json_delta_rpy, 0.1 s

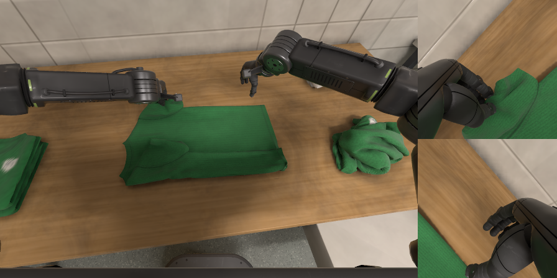R 629 -125 901, 0 1 -100, 96 28 0, 50, tips 13 8 104, 18 71 106, 3 71 106, -11 71 102, -23 73 92. L 599 148 860, 10 2 -99, -99 -6 -11, 0, tips 11 -39 102, 18 -49 106, 2 -47 105, -10 -42 102, -23 -44 92. Base. Head 0 55. Camera 127 0 1334, 57 0 -82, 0 -100 0

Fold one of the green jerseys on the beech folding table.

{"left": {"position": {"x": -4.7, "y": -0.5, "z": 6.2}, "rotation": {"roll": 0.2, "pitch": -1.1, "yaw": 0.2}}}
